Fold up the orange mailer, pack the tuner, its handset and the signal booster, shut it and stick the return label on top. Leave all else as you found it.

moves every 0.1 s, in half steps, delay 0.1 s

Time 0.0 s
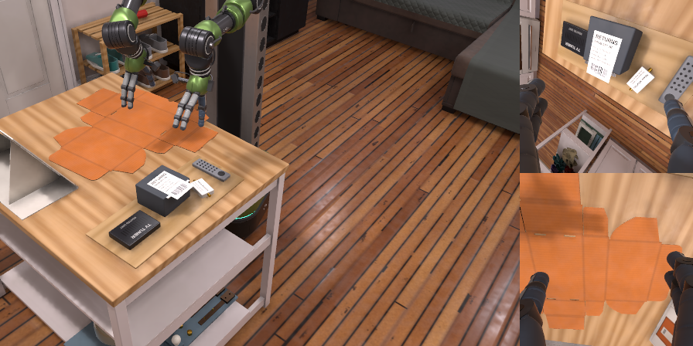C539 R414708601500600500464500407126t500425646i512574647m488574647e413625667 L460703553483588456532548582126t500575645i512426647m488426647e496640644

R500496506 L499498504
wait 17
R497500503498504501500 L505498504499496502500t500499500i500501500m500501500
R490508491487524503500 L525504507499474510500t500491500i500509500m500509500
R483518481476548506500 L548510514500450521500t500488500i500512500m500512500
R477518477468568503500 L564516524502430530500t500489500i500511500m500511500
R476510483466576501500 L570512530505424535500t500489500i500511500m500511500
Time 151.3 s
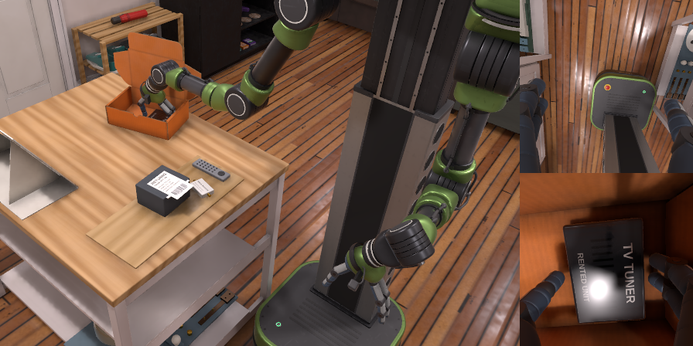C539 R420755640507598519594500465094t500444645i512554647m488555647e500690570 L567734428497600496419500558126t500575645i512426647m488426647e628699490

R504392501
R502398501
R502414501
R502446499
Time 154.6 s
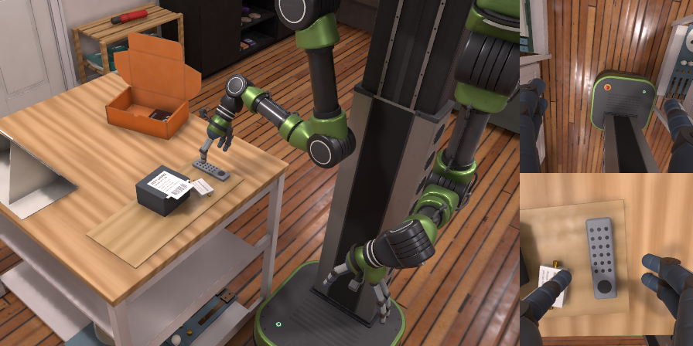C539 R475744572484598511558500582078t500452645i512547647m488547646e557694522 L567734428497600496419500558126t500575645i512426647m488426647e628699490

R498564506
R499550502
R502534501
hold
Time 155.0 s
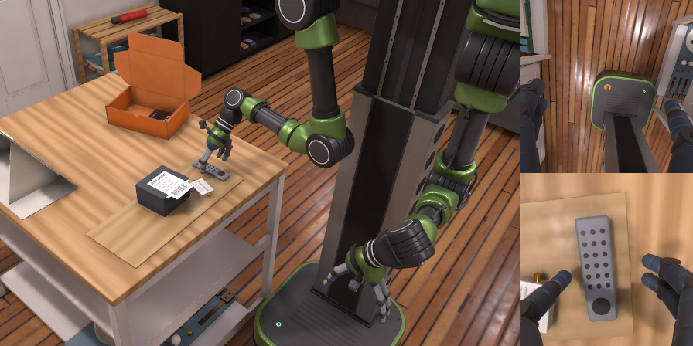C539 R475755574484598512558500581078t500452645i512547647m488547646e557694522 L567734428497600496419500558126t500575645i512426647m488426647e628699490

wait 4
R499500502
hold
R498500501
hold
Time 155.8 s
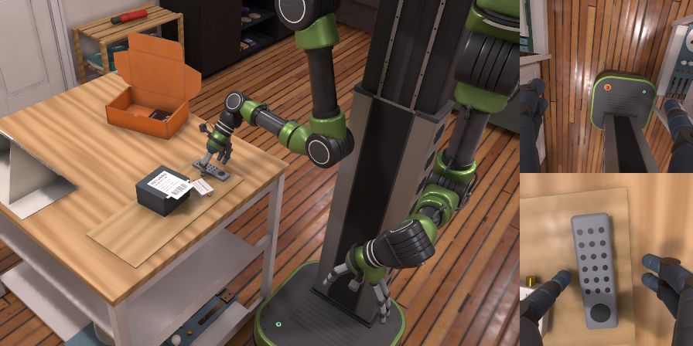C539 R475757574483598513558500581078t500452645i512547647m488547646e557694522 L567734428497600496419500558126t500575645i512426647m488426647e628699490

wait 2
Rt500505500i500496500m500496500
Ri500495500m500495500
Rt500505500i500495500m500495500
Rt500505500i500495500m500495500
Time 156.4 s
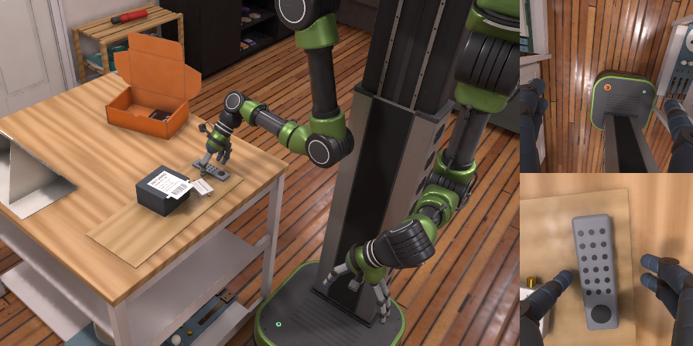C539 R474757574483598513558500581073t500455645i512544647m488545646e556694523 L567734428497600496419500558126t500575645i512426647m488426647e628699490

Rt500505500i500495500m500495500
Rt500505500i500495500m500495500
Rt500505500i500495500m500495500
Rt500505500i500495500m500495500
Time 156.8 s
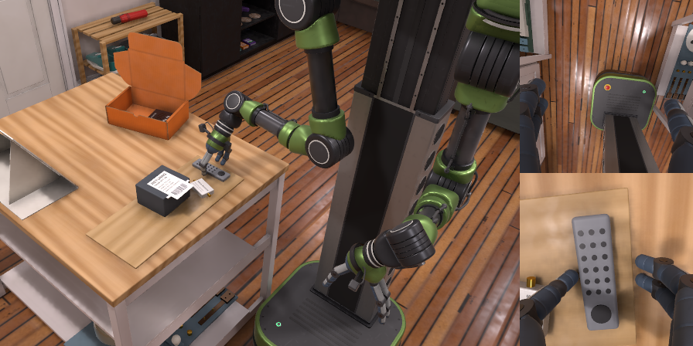C539 R474757574483598513558500581062t500460645i512539647m488539646e556694523 L567734428497600496419500558126t500575645i512426647m488426647e628699490

Rt500505500i500495500m500495500
Rt500505500i500495500m500495500
Rt500505500i500495500m500495500
Rt500505500i500495500m500495500
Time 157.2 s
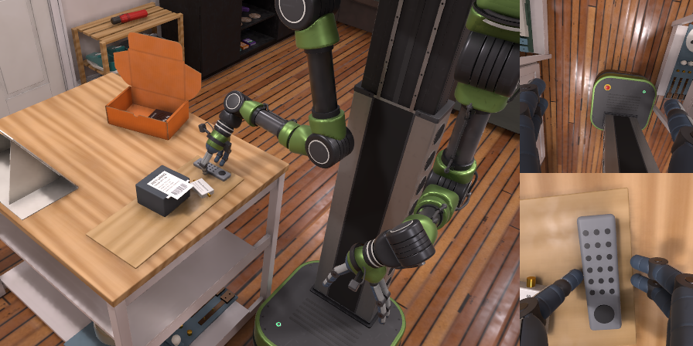C539 R474757574483598513558500581051t500466645i512534647m488534647e556694523 L567734428497600496419500558126t500575645i512426647m488426647e628699490

Rt500505500i500495500m500495500
Rt500505500i500495500m500499500
Rt500505500i500495500m500500499
Rt500505500i500495500m500501500
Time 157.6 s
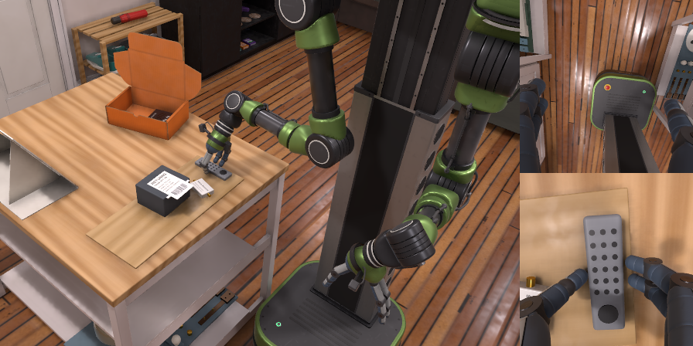C539 R475757574483598513558499581042t500471645i512528647m488532647e556694523 L567734428497600496419500558126t500575645i512426647m488426647e628699490

Rt500502500i500498500m500497500
Rt500506498i500494498m500493499
Rt500511496i500490497m500489498
Rt500512496i500489497m500488498
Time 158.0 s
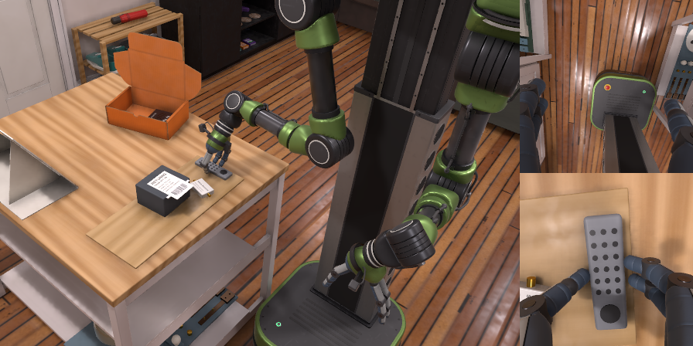C539 R475757574483598513558499581039t500473646i512527647m488532647e556694523 L567734428497600496419500558126t500575645i512426647m488426647e628699490

Rt500511497i500487497m500488498
R500490500
R501478498i500485496
R500450500m500489497
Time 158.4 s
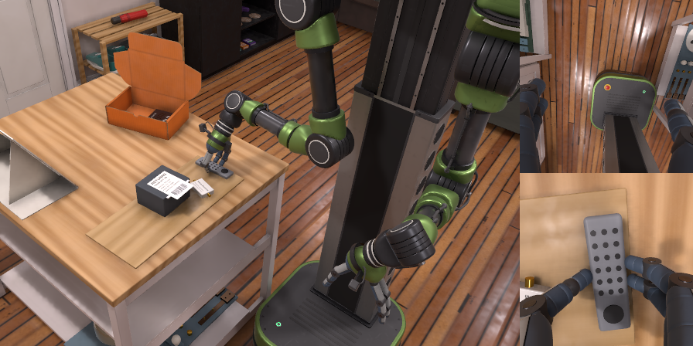C539 R475757574484598513558499581036t500476644i512528647m488530647e556694523 L567734428497600496419500558126t500575645i512426647m488426647e628699490

R500426500i500486496m500492498
R501400502
R502392501
R502416501
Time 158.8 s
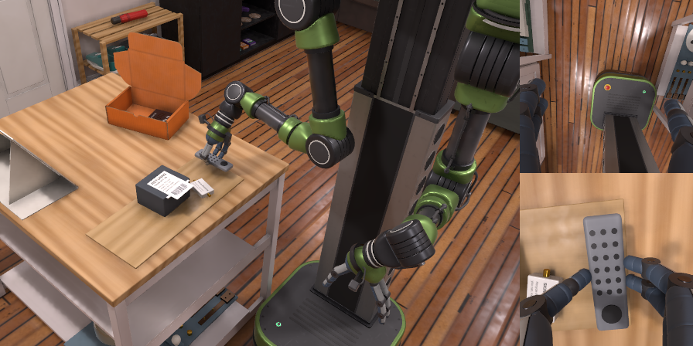C539 R475747574483598513558499581035t500475645i512527647m488527646e557694522 L567734428497600496419500558126t500575645i512426647m488426647e628699490

hold
hold
hold
hold
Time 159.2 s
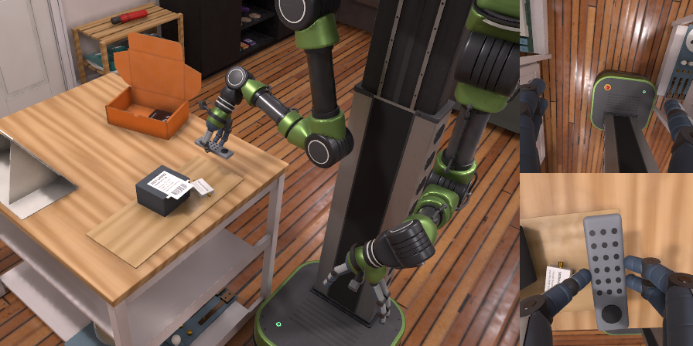C539 R475736574483598513558499581035t500475645i512527647m488527646e556694523 L567734428497600496419500558126t500575645i512426647m488426647e628699490

R477502545500520492500
R454506591502542484500
R429502626503562480500
R419494633505568481500
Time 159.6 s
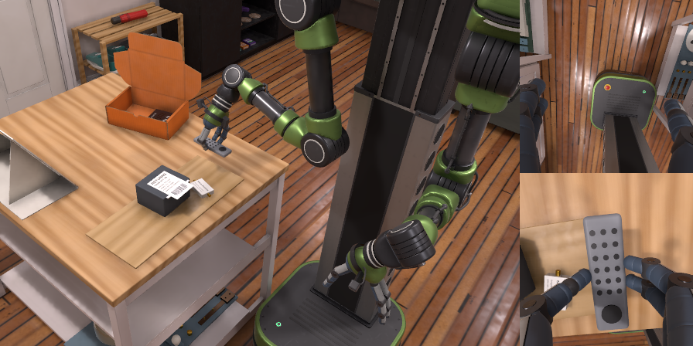C539 R472737579488598514565497576035t500475645i512527647m488527646e552696527 L567734428497600496419500558126t500575645i512426647m488426647e628699490

R413484631504570485500
R408478626505570491500
R406478619505570495500
R402482614506570500500
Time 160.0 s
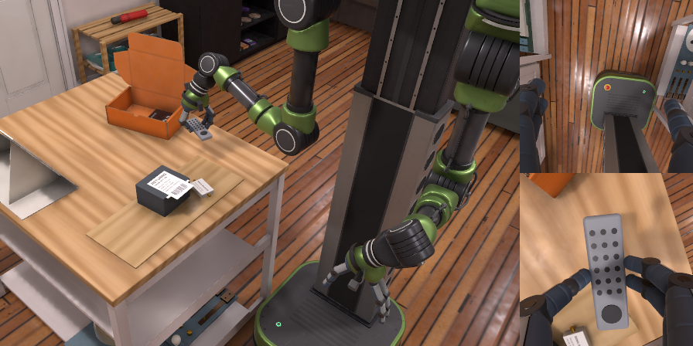C539 R458736602505598517589488544035t500475645i512527647m488527646e534700544 L567734428497600496419500558126t500575645i512426647m488426647e628699490

R396492610505568504500
R392498609506566508500
R391504608507562512500
R389502606508558515500
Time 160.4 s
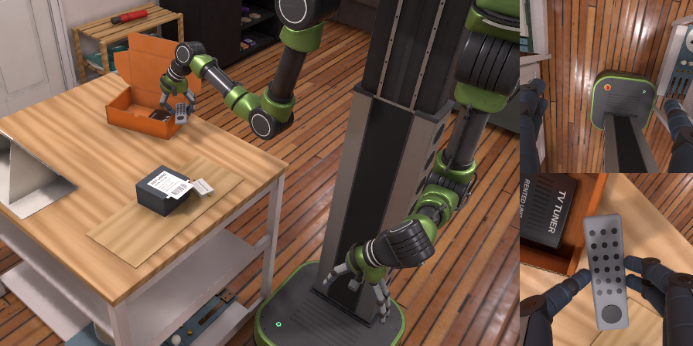C539 R441734620512598516599487505035t500475645i512527647m488527646e516698559 L567734428497600496419500558126t500575645i512426647m488426647e628699490

R388498602510554517500
R392492594512548518500
R425492566508534515500
R461494535
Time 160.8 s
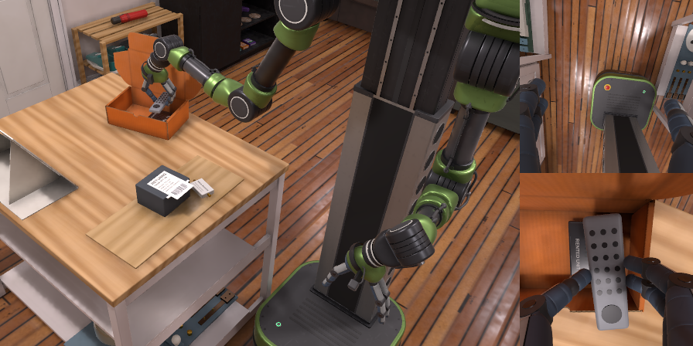C539 R422734638509598517596495473035t500475645i512527647m488527646e501691570 L567734428497600496419500558126t500575645i512426647m488426647e628699490

hold
hold
hold
R502498499502500501500
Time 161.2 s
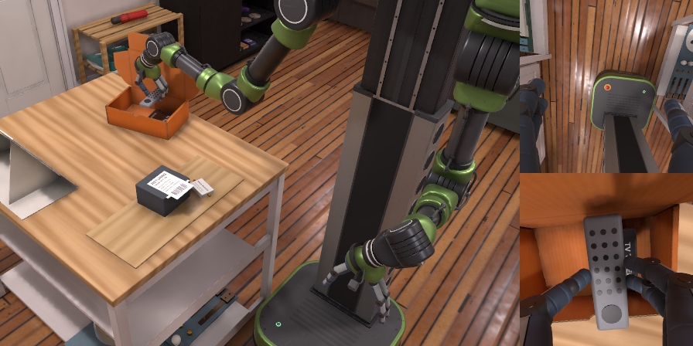C539 R417734642507598518594500465035t500475645i512527647m488527646e497688573 L567734428497600496419500558126t500575645i512426647m488426647e628699490

hold
hold
hold
hold
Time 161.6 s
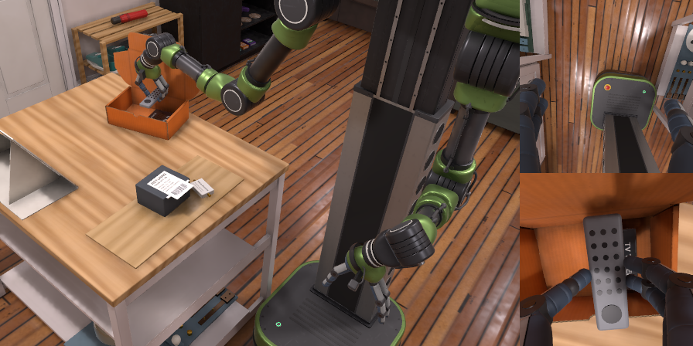C539 R417734642507598519594500465035t500475645i512527647m488527646e497689573 L567734428497600496419500558126t500575645i512426647m488426647e628699490

hold
R504496499
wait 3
R502526499
R502554499
R502580499
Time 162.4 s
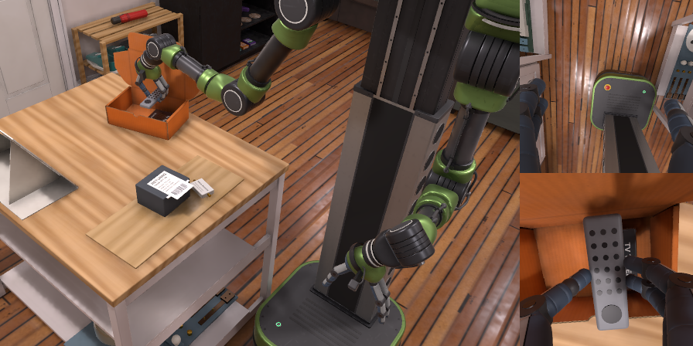C539 R417735642507598519594500465035t500475645i512527647m488527646e497689573 L567734428497600496419500558126t500575645i512426647m488426647e628699490

R502584501
R502570501
R502552499
R502534499
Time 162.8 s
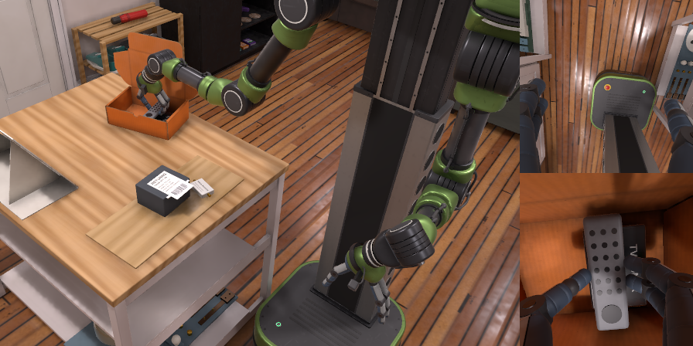C539 R417749642507598519594500465035t500475645i512527647m488527646e498689572 L567734428497600496419500558126t500575645i512426647m488426647e628699490

R502524499
R502514501
R502506501
hold
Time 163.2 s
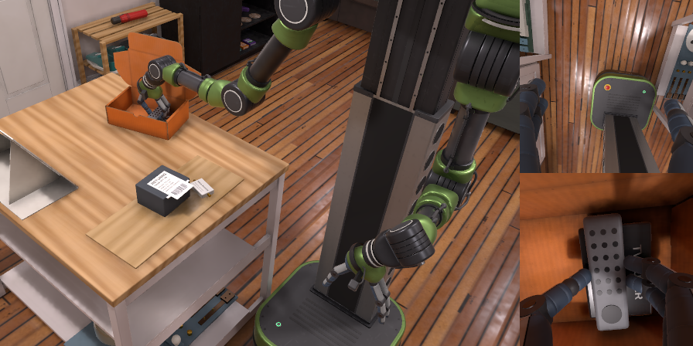C539 R417753642507598519594500465035t500475645i512527647m488528646e497689573 L567734428497600496419500558126t500575645i512426647m488426647e628699490

hold
Rt500505499i500493499m500497500
Rt500501500i500500501m500500501
Rt500499500i500502500m500502500
Rt500497500i500503500m500503500
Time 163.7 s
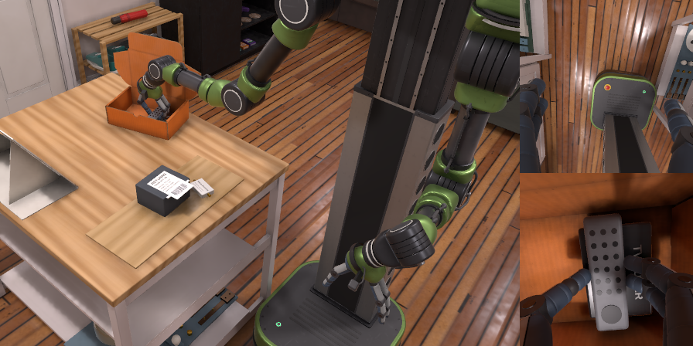C539 R417753642507598519594500465036t500474645i512528647m488528646e497689573 L567734428497600496419500558126t500575645i512426647m488426647e628699490

Rt500496500i500504499m500504500
Rt500493500i500505500m500507501
Ri500503500m500508501
Rm500509501
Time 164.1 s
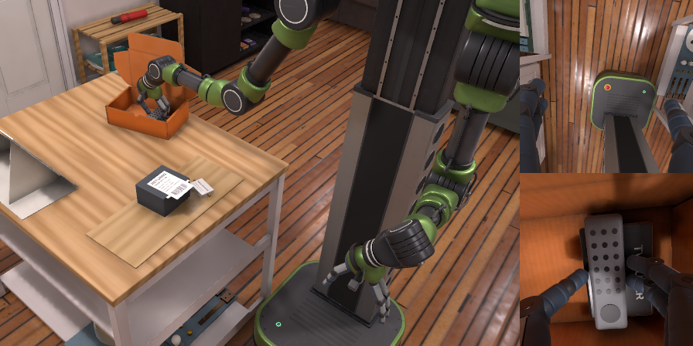C539 R417753642507598519594500465043t500470645i512531647m488529646e497689573 L567734428497600496419500558126t500575645i512426647m488426647e628699490

Rm500508501
Rm500507501
R504498499m500506501
R504490499m500506501
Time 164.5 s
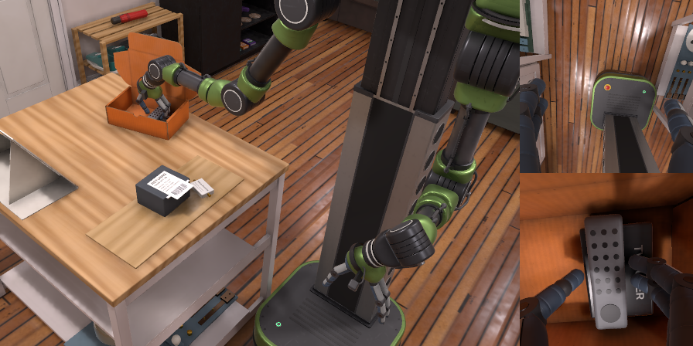C539 R417753642507598519594500465050t500466645i512533647m488535646e497689573 L567734428497600496419500558126t500575645i512426647m488426647e628699490

R504470499
R502442501m500501500
R502414501m500495500
R502394501m500494500
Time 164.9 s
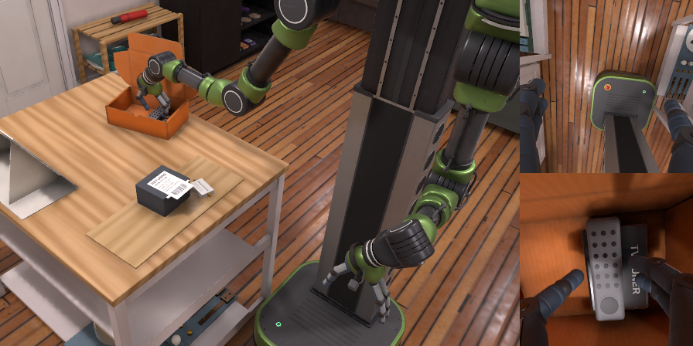C539 R417747642507598519594500465053t500466645i512533647m488539647e498689572 L567734428497600496419500558126t500575645i512426647m488426647e628699490

R502402499
R502432501
R502466499
hold
